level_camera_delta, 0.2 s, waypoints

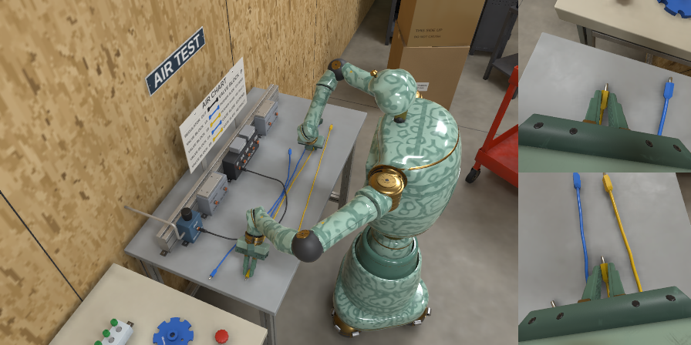R 177 1342 1443, 18 87 47, 93 0 -37, 13. L -113 1342 797, -20 84 -51, -93 0 37, 13. Base. Camera 1358, -4 72 69, 100 6 0

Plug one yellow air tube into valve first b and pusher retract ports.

R498484498500500500487 L499486505500500500487 B500500500
